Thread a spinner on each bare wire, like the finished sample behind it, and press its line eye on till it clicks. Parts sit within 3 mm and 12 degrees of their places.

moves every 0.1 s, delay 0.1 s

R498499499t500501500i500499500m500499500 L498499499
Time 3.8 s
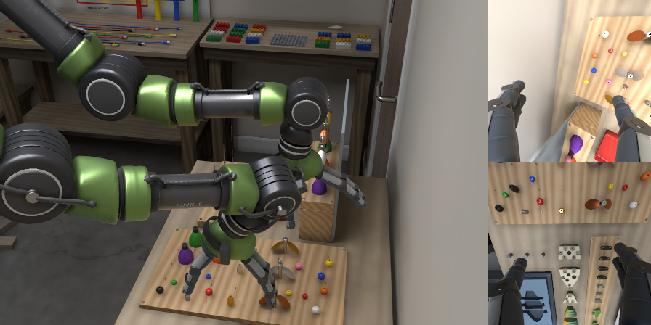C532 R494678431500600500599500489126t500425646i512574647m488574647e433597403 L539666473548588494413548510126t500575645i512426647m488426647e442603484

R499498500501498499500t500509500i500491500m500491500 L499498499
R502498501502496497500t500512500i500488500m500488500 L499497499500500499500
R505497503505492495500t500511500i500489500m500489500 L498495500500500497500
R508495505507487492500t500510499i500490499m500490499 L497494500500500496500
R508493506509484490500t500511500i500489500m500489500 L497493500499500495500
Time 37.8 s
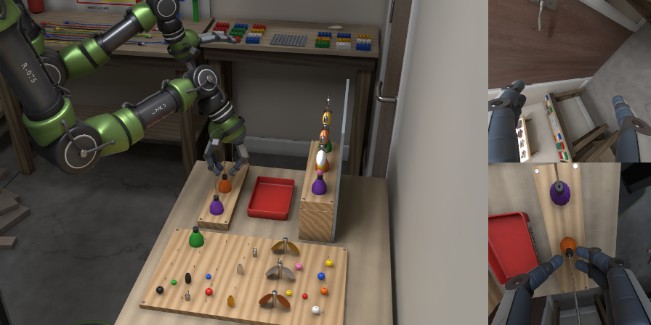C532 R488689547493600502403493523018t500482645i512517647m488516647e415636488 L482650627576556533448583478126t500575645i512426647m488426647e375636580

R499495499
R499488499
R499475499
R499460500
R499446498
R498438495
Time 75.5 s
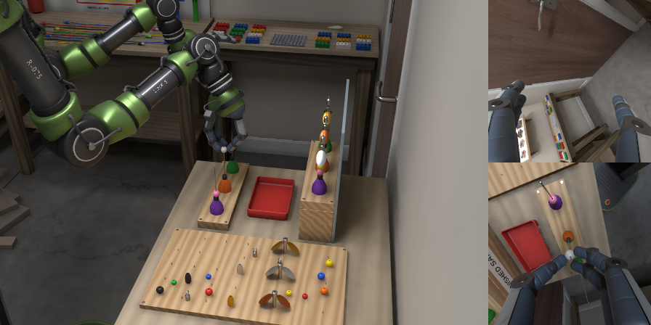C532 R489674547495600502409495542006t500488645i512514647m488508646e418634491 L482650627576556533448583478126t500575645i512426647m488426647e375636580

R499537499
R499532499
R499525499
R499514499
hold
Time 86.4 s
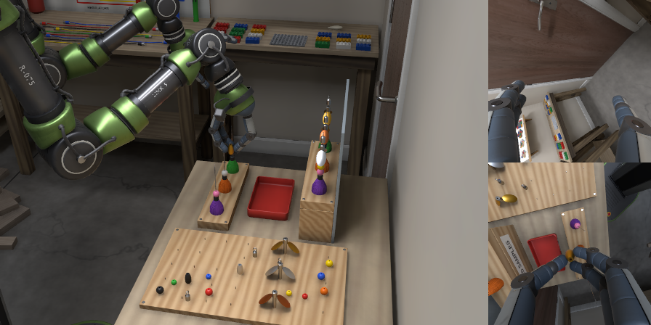C532 R494661532494600501405493531004t500489645i512514646m488506645e416636484 L482650627576556533448583478126t500575645i512426647m488426647e375636580

R499490563501496500500
R498493562
R499496560500498500500
R499501553
R499506542501499500500
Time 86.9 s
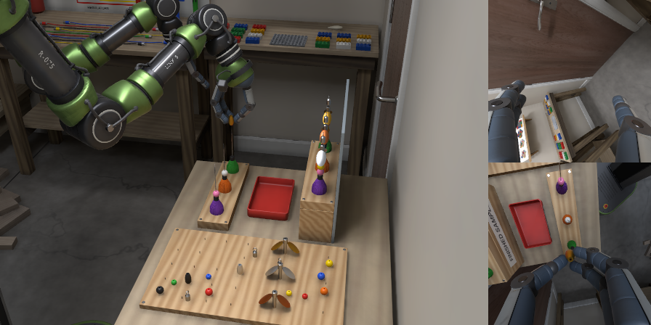C532 R493658560493600501404493526004t500489645i512514646m488506645e425629501 L482650627576556533448583478126t500575645i512426647m488426647e374636580

R499508527t500501500
R499509514
R499507504
R499505500
hold
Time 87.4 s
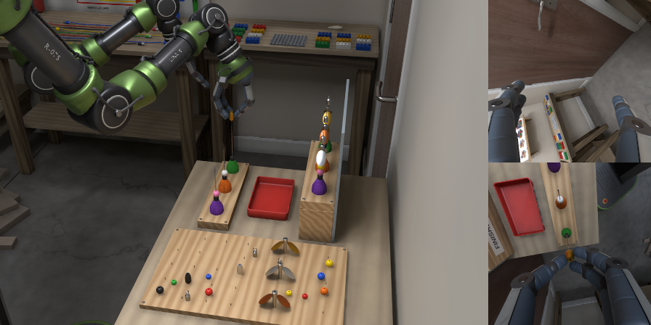C532 R493662570493600501404493526005t500489645i512514646m488506645e427625508 L482650627576556533448583478126t500575645i512426647m488426647e374636580

hold
R499500499
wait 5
R500499498
hold
R499499498
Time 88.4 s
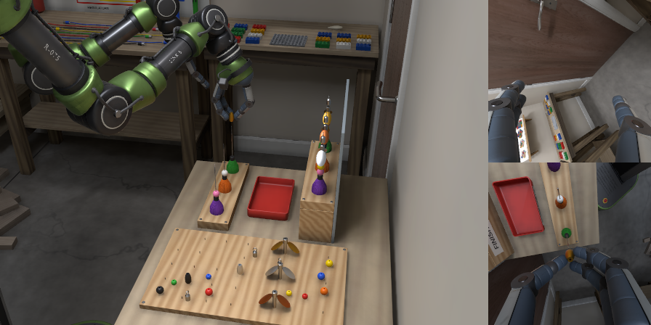C532 R493662570493600502404493526005t500489645i512514646m488506645e427626508 L482650627576556533448583478126t500575645i512426647m488426647e374636580

R499499498
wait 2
R499503499
R499507499
R499508499
R499507499
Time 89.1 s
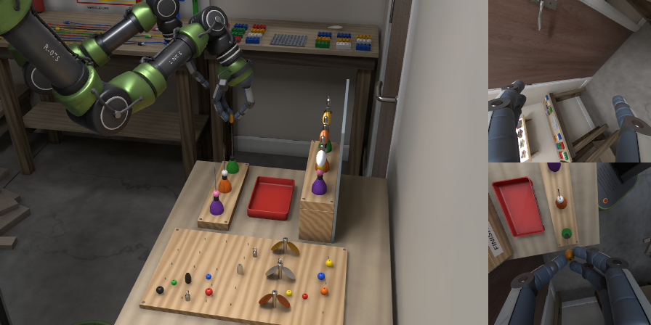C532 R493664570493600502404493526005t500489645i512514646m488506645e427626507 L482650627576556533448583478126t500575645i512426647m488426647e374636580

R499505499
R499504499
R499503499
R499503499
hold
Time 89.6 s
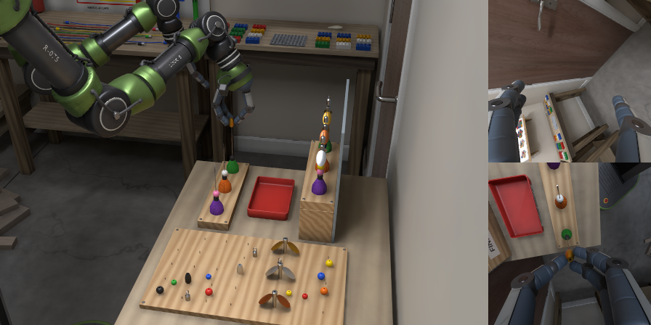C532 R493666570493600502404493526005t500489645i512514646m488506645e427626507 L482650627576556533448583478126t500575645i512426647m488426647e374636580

hold
hold
R500507499
R500515499
R499526499
